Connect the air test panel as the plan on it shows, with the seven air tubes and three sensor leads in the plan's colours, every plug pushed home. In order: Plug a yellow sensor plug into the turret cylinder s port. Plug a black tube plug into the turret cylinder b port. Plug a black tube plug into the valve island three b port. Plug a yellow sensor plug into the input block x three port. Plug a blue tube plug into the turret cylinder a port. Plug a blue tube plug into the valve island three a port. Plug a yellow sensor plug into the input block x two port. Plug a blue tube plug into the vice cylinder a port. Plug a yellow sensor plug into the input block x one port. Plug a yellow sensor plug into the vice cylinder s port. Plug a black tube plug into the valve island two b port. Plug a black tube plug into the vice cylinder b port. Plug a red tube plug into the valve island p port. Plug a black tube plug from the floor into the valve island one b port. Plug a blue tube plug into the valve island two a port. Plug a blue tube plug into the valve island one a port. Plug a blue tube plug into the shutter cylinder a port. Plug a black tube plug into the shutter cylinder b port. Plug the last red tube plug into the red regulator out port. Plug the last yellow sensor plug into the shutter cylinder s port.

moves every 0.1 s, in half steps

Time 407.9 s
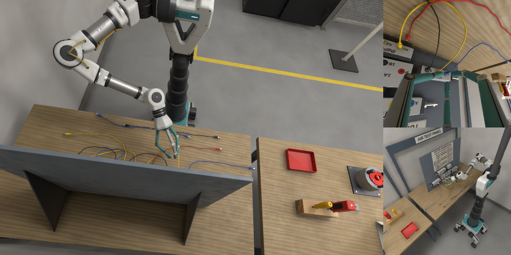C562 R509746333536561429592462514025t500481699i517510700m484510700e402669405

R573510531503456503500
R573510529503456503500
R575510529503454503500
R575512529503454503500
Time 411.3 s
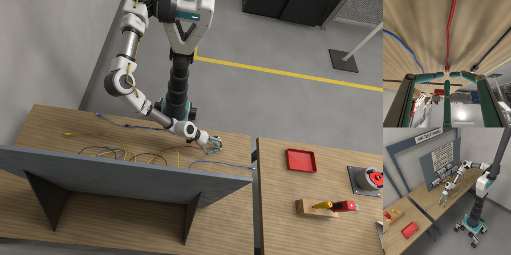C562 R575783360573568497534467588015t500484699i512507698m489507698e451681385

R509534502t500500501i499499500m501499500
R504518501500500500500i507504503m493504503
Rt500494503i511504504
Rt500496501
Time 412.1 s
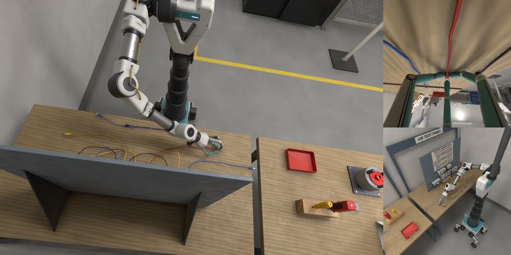C562 R576787360573568498533467589017t500485699i512508699m487508699e453685386

hold
Rt500495502
hold
Ri506501501
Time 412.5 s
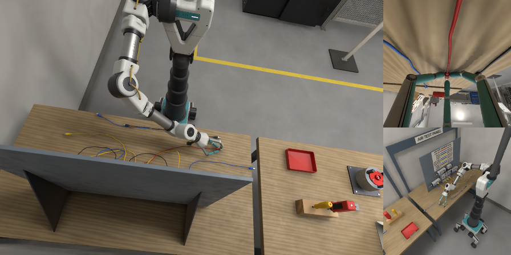C562 R576787360573568498533467589017t500485700i512508699m487508699e453685386

Rt500495501
hold
Rt500494501i506501502
hold
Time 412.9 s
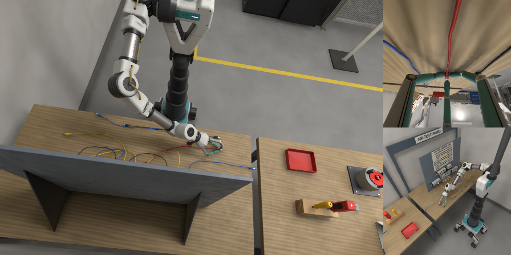C562 R576787360573568498533467589017t500485699i513508699m487508699e453685386

Ri507501502
Rt500495502
Rt500513498i483490493
Rt500514497
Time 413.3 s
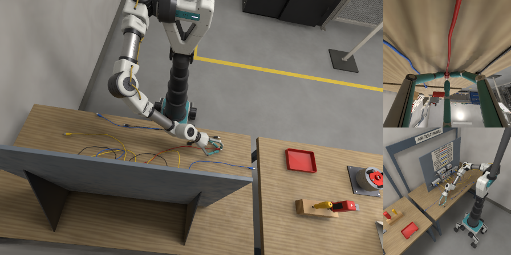C562 R576787360573568498533468589015t500486699i511506698m487508699e453685386

Rt500512497
Rt500508498i493487496
Ri499487497
Ri500487498
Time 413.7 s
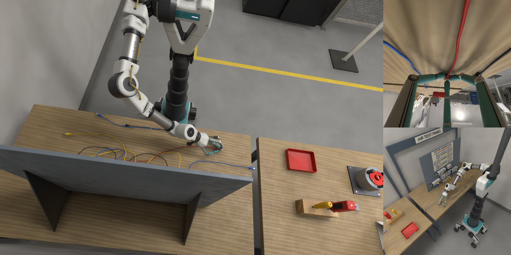C562 R576787359573568498533468589011t500488699i504509697m487508699e453685386

Rt500510497i500488498
hold
Ri496488497
hold
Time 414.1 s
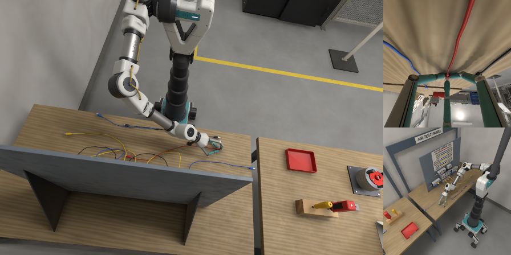C562 R576787359573568498533468589012t500489699i509508698m487508699e453685386

hold
hold
hold
hold
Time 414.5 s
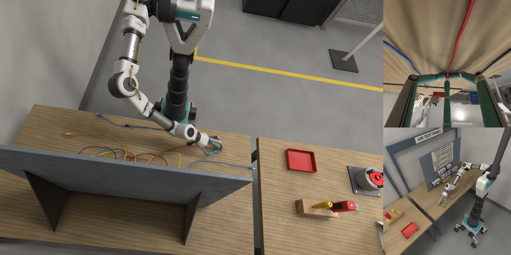C562 R576787359573568498533468589013t500489699i510508698m487508699e453685386

hold
hold
hold
hold
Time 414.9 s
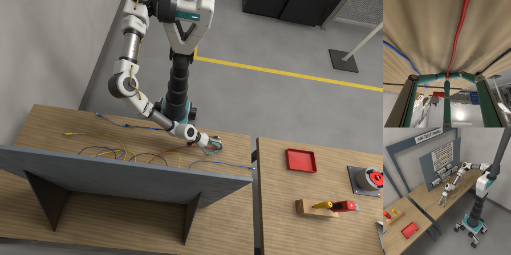C562 R576787359573568498533468589013t500489699i510508698m487508699e453685386

hold
hold
R501498504
R501494504
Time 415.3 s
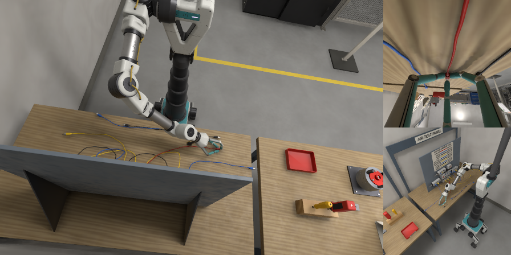C562 R576787360573568498533468589013t500489699i510508698m487508699e453685386

R499478502500502500500
R491456498500506500500
R474428495502518499500
R455408494504528501500
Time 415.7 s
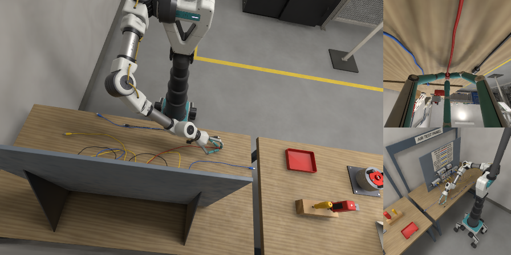C562 R574781359573568495536467587013t500489699i510507698m487508699e450681385

R440394492504538501500
R436386493504540499500
R436386493504540499500
R436384493504538499500
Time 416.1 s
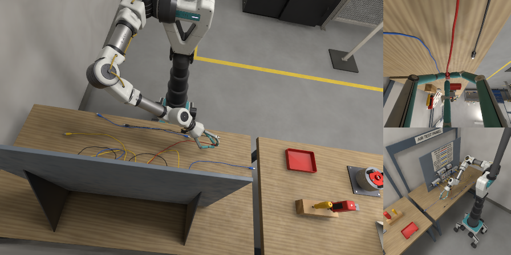C562 R565765357571568482553465578013t500489699i511507699m487508699e436667385

R437384491502536499500e438404516
R437384491502532499500
R440384492502528499500
R440382492502526499500
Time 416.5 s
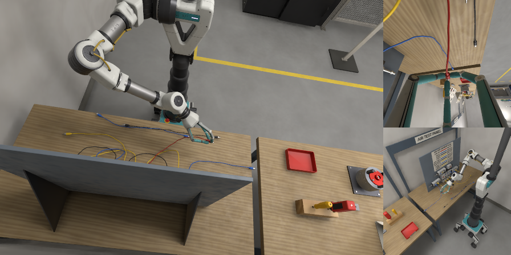C562 R551743354566568467569464563013t500489699i511507699m487508699e425650389

R440382494499524498500
R440384494499522498500
R440384494500520500500
R440382492500520500500
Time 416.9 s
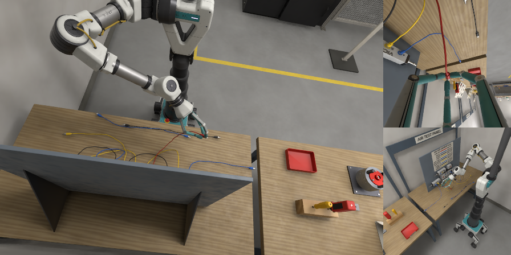C562 R542725352562567459576463554013t500490699i511507699m487508699e416633396

R444380493498520501500
R448378494498522499500e470390569
R457376494498522499500e481388572
R464372491498524499500
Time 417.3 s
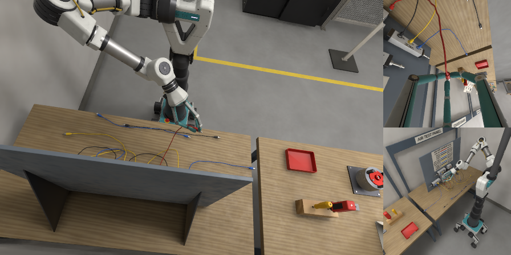C562 R530702350556566450582462543013t500490699i511507699m487508699e411614408

R475370493498524499500
R481368493498526499500
R494368493497526497500
R506368490495528497500e529414567
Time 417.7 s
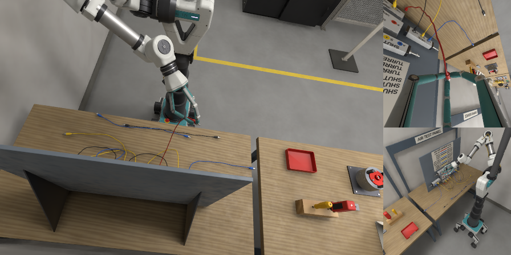C562 R525680347549564442587462531013t500490699i512507699m487508699e413595421

R527372486495532497500e549424546
R550382479495534497500e568438518
R582406475495536497500e604444491
R608434469496538499500
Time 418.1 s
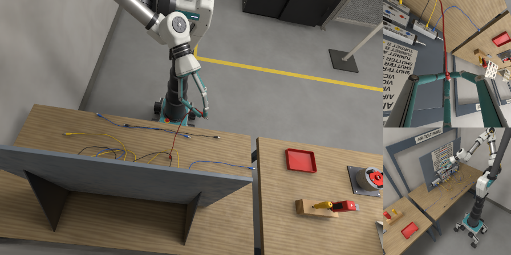C562 R529661344540562433590460517013t500490699i512507699m487508699e425583426

R626462466496536499500
R634482466496534499500e675472465
R636498466496532499500e678490468
R631508465496532499500e680504474
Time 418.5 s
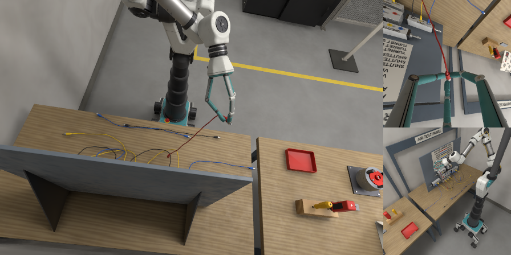C562 R552655336523561424592460496013t500490699i512507699m487508699e455577420

R619528464498536499500e678524474
R598550464499538498500e667540473
R550578471502538499500e627546472
R498598478502534501500e570556455
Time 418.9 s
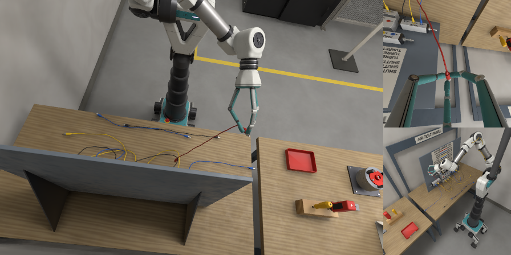C562 R567660330508560421589460479013t500490699i512507699m487508699e484582416

R451604487502528501500e515556444
R425604492504524499500
R416600497504520499500e467552443
R415600499506520498500e460556441
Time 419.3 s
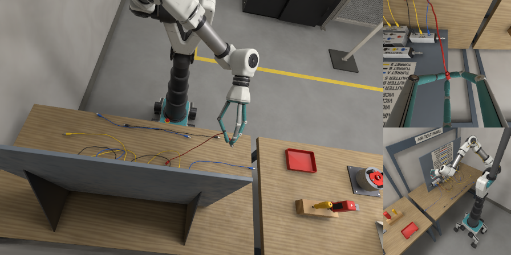C562 R557681327494562422584461462013t500490699i512506699m487508699e484591407

R415600499506518498500
R416600497506516500500
R415598499504512501500
R413596502504506501500
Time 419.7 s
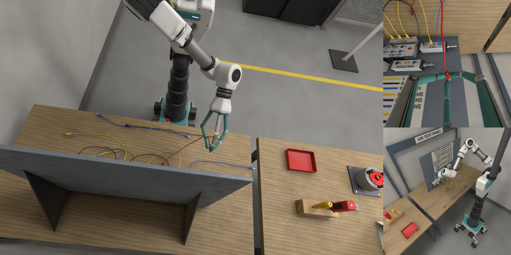C562 R543696326487565425580462453013t500490699i512506699m487508699e478599398

R411594502504498501500e441538469
R414590504504492501500e424546467
R439564505e437540474
R470532504502496499500e460526484
